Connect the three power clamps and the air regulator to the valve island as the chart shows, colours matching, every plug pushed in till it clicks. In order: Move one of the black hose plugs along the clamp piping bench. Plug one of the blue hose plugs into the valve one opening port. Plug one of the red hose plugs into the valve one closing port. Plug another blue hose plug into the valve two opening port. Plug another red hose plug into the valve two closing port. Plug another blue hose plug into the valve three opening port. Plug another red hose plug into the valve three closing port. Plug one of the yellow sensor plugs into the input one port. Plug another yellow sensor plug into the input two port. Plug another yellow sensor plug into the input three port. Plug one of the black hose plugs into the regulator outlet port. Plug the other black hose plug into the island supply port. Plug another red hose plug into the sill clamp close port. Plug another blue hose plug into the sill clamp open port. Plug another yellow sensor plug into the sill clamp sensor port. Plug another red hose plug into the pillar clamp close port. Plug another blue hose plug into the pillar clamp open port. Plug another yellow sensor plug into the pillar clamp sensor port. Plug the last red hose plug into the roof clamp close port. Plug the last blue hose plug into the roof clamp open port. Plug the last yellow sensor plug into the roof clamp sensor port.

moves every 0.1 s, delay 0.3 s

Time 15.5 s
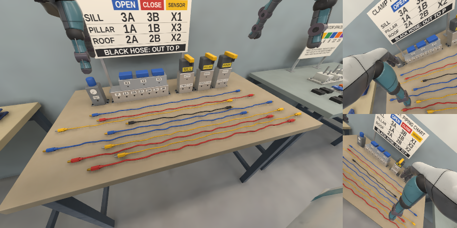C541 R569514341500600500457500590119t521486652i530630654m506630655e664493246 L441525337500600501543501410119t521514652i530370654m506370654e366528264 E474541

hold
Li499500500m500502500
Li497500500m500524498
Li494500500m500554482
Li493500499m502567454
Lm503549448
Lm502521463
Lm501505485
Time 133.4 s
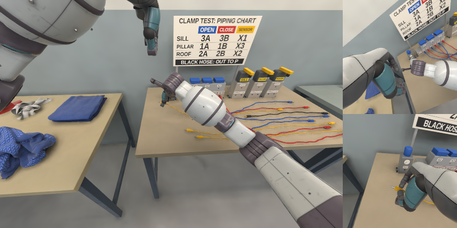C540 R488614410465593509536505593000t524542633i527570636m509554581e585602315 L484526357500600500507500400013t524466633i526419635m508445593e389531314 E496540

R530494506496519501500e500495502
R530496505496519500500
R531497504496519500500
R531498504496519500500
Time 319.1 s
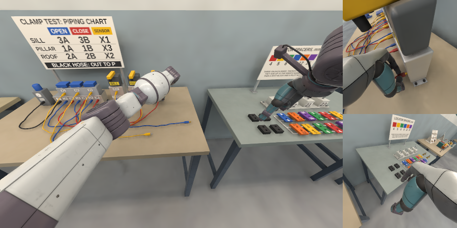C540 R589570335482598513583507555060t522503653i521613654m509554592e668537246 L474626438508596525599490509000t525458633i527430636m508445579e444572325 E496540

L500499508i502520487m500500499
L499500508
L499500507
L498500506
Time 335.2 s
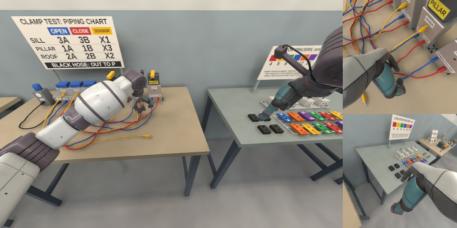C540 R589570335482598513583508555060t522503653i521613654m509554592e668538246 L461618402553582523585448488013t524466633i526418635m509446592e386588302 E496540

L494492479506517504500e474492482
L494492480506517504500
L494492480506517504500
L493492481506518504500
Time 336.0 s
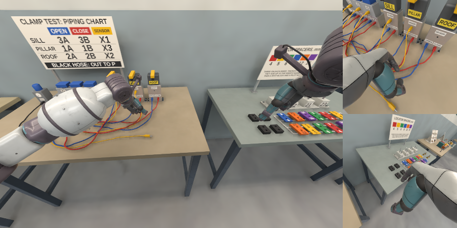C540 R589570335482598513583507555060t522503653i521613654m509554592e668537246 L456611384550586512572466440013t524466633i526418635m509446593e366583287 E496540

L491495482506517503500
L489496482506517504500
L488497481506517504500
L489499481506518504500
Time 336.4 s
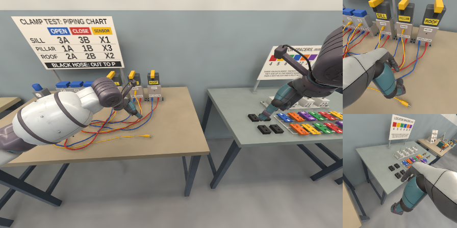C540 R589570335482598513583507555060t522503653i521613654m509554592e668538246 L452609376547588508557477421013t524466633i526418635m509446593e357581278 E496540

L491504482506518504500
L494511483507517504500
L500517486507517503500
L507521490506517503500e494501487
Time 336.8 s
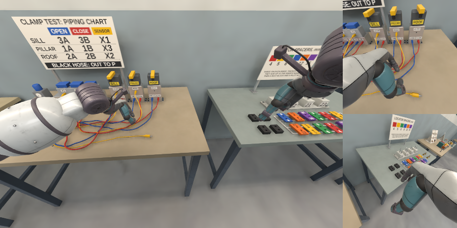C540 R589570335482598513583507555060t522503653i521613654m509554592e668538246 L448609368542591504536488408013t524466633i526418635m509446593e348577268 E496540

L513524494506517504500e499504495
L516525497506516504500e502507499
L515522498504511502500
L513517499502506501500
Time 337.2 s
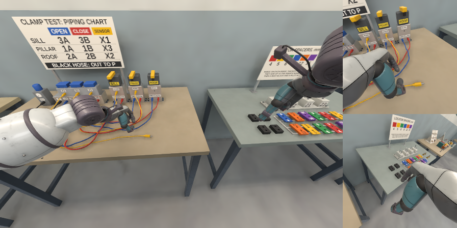C540 R589570335482598513583507555060t522503653i521613654m509554592e668538246 L449616363537593503513498401013t524466633i526418635m509446593e344577260 E496540

L507509499
L502503500
hold
L500500500
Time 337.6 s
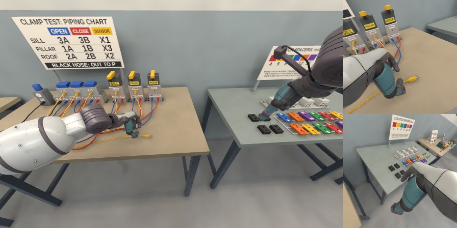C540 R589571335482598513583507555060t522503653i521613654m509554592e668538246 L454625362534594503498504400013t524466633i526418635m509446593e345580260 E496540

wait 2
L508503498500501500500
L517507496
L521513495500501500500
L518517496
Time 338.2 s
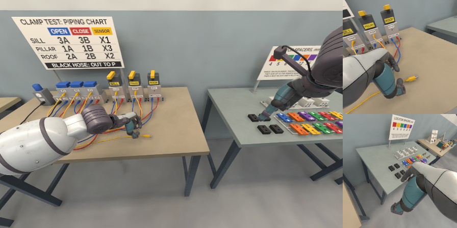C540 R589571335482598513583507555060t522503653i521613654m509554592e668538246 L454625362534594503499504400013t524466633i526418635m509446593e345581260 E496540

L511518497
L505515499
L501509500
hold
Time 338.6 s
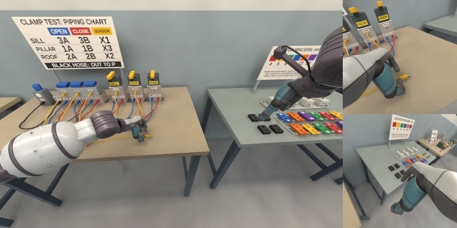C540 R589571335482598513583507555060t522503653i521613654m509554592e668538246 L462630360534594502497504400013t524466633i526418635m509446593e349585263 E496540

hold
L500501500
L500503500
hold
hold
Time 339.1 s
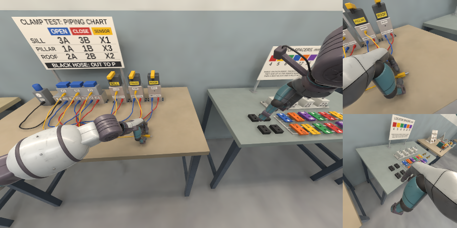C540 R589570335482598513583507555060t522503653i521613654m509554592e668538246 L463634360534594503497504400013t524466633i526418635m509446593e350588263 E496540

Lt500499500i500502500
Lt500496500i501505500
hold
Li501505500
Lt499498500i500505500
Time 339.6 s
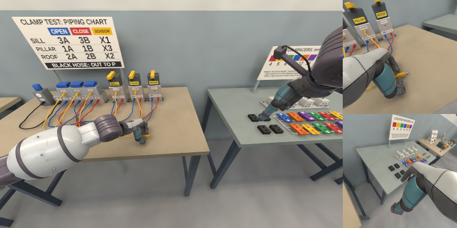C540 R589571335482598513583507555060t522503653i521613654m509554592e668538246 L463634360534594503497504400013t524465633i526418636m509446593e350588263 E496540

Li500505500
Lt499498501i500505500
Lt500497501i501505500
Lt500496501i500501500
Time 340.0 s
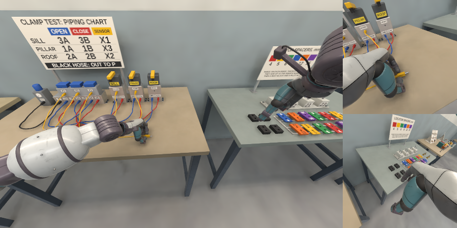C540 R589571335482598513583507555060t522503653i521613654m509554592e668538246 L463634360534594503497504400006t525462633i527425636m509446593e350588263 E496540

Lt500498499i500502498
L500500501t500498498i500503497m500500497
L500493503500500499500t500497498i501505498m500500496e498494503
L500484506499498498500
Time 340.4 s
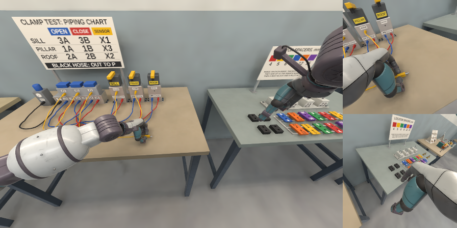C540 R589571335482598513583507555060t522503653i521613654m509554592e668538246 L463634360534594503497504400002t524460634i527429636m509446593e350588263 E496540

L500478511495493496500m500500496
L500477516492488494500m500500496
L499480520491486493500t500496499i500504499m500500496
L500485520491485493500m500500496
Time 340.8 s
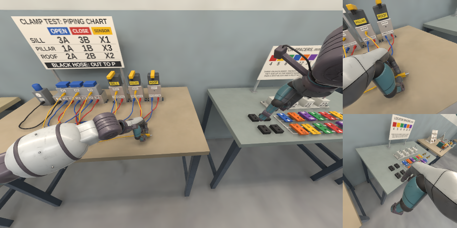C540 R589570335482598513583507555060t522503653i521613654m509554592e668537246 L463631361535594502498503400001t524459633i527430635m509446589e350586264 E496540

L500487520491485493500t500495498i501504498m500500496
L500488519491485492500t500494498i501505497m500500496
L499489519491485492500i501506497m500499497e510498515
L500491519490485493500t501493497m500499498
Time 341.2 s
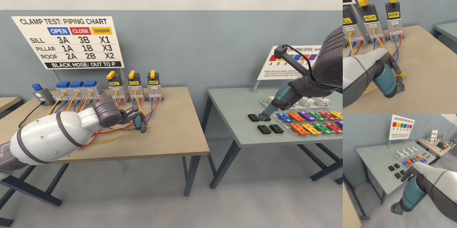C540 R589570335482598513583507555060t522503653i521613654m509554592e668537246 L463622368544590499517490402000t524459633i527431636m509446584e353586270 E496540

L500491519491485493500i502507496m500499498
L501492518491485493500t501493497
L500493518491485493500t501492497i502509496m500499499
L501493518491485493500
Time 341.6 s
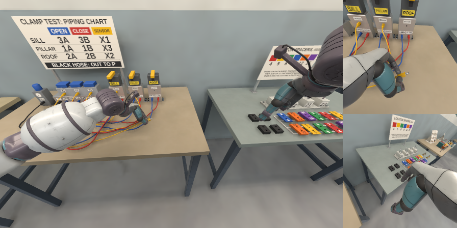C540 R589570335483598513583507555060t522503653i521613654m509554592e668537246 L463618376555584498535474410000t524458633i527430636m509445580e358586276 E496540

L501493518491485493500
L502493518491485492500
L501493519491485492500
L501494518491485493500e513498514
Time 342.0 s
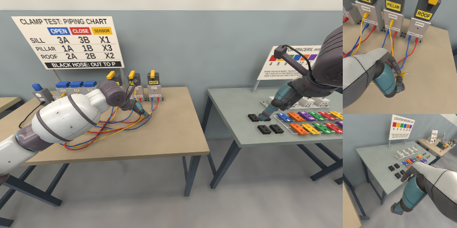C540 R589570335483598513583507555060t522503653i521613654m509554592e668537246 L464614384564577500550458424000t525458633i528431636m509444578e363587282 E496540

L502494518491485493500
L502494518491485493500
L503495519491485493500
L504494520491485493500
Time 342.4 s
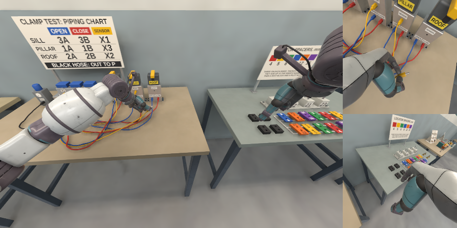C540 R589570335483598513583507555060t522503653i521613654m509554592e668537246 L465611391572569505558443442000t525458633i528431637m509444578e368588288 E496540

L505495520491485492500
L506495520491485492500
L508497521491485493500
L509498522491485493500
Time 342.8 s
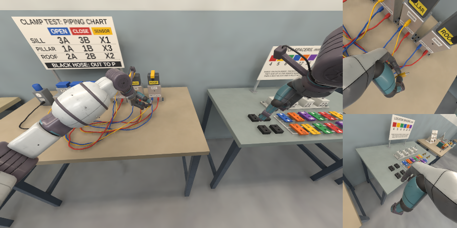C540 R589570335483598513583507555060t522503653i521613654m509554592e668538246 L466609399578562512562430464000t525458633i528431637m509444578e375588293 E496540

L508501525491485492500e521497517
L505503528491486493500
L502506531493489495500
L500508533496493497500
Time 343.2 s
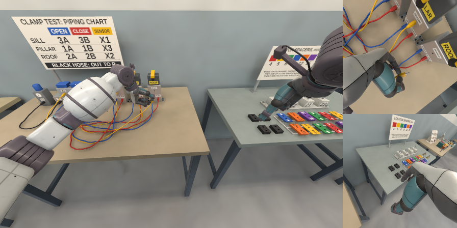C540 R589570335483598513583507555060t522503653i521613654m509554592e668538246 L469607408581555521558420487000t525458633i528431637m509444578e383588300 E496540

L499506528
L499503521
L499501511
hold
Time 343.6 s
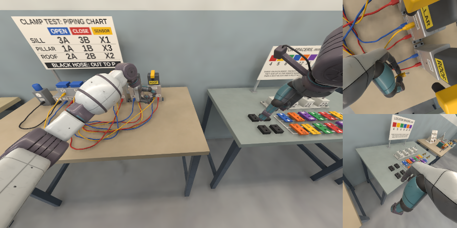C540 R589570335483598513583507555060t522503653i521613654m509554592e668538246 L471609421581551528552415504000t525458633i528431637m509444578e393586307 E496540

Lt501494497i500506496
Lt501496498i500504497
Lm500500501
hold
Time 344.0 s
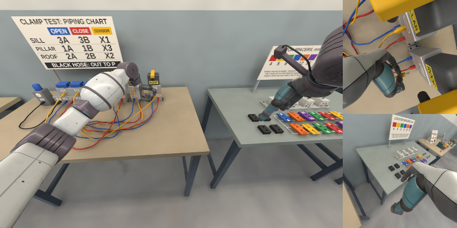C540 R589570335482598513583507555060t522503653i521613654m509554592e668537246 L470610427581551528552415504000t525458633i528431637m509444578e397585309 E496540

Lm500501502
L500500500
hold
hold
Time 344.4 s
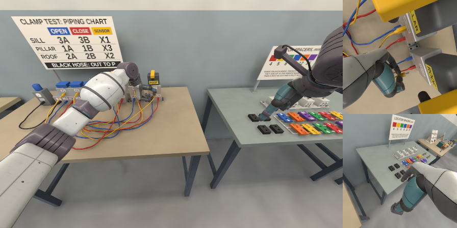C540 R589570335482598513583507555060t522503653i521613654m509554592e668538246 L470610427581551529552415504000t525458633i527430636m509444580e397585309 E496540

hold
L498500506499498500500
L497499512499496501500
L497499518
L499500520500498500500i501505498
L499501517500499500500
L499500513t501495498
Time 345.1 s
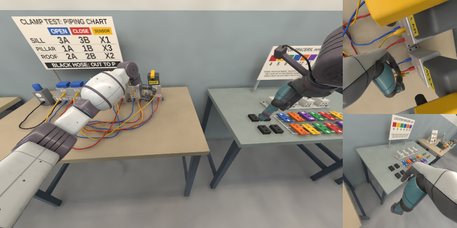C540 R589570335482598513583507555060t522503653i521613654m509554592e668538246 L469610429580551531552415506000t525458633i527430636m509445581e398584310 E496540

L500500509
L499500508t500496499
L499500506
hold
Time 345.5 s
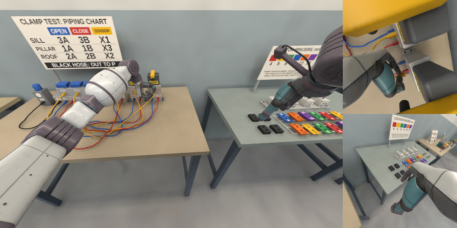C540 R589570335482598513583507555060t522503653i521613654m509554592e668537246 L469610436580551531552415507000t525458633i527430636m509445581e404581314 E496540

L501500502t502495498i501506497m500500499
Lt502494497i501507496
Lt502493497
Li501508495m500499499
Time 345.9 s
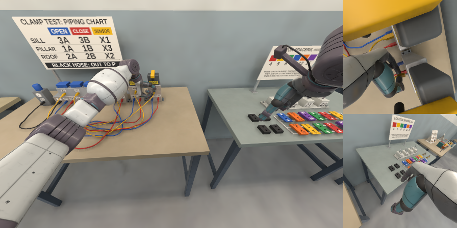C540 R589570335482598513583507555060t522503653i521613654m509554592e668538247 L469610438580551531552415507000t524458633i527430636m509445581e406580315 E496540

L500500502t503490496i502511494
L500500504t503484492i503516490m500500501
L500500506t504481490i504519488m500500501
L500500507t504480490m500501500
